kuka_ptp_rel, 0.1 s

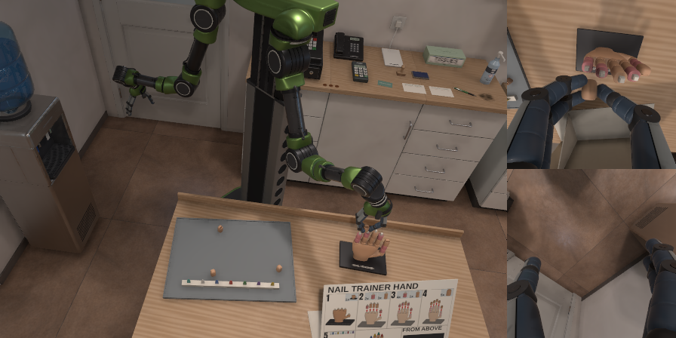R joints 59 12 79 -36 -111 -66, 248 -610 864, 0 0 -100, 100 0 0, 126, tips 0 -75 146, 12 74 147, -12 74 147. L joints 78 21 102 -28 -96 -140, 145 734 1068, 2 -3 -100, -61 79 -4, 10, tips 0 13 145, 12 -14 146, -12 -13 146. Torso joints 735. Base. Camera 1062 1015 2182, -52 -48 -71, -72 69 6

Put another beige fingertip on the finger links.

L: PTP_REL {A1 0.97, A2 0.91, A3 -1.01, A4 0.78, A5 0.26, A6 -1.15}
L: GRIP(0.0)
L: SET_thumb({thumb_x 0.0, thumb_y 1.0, thumb_z 0.0})
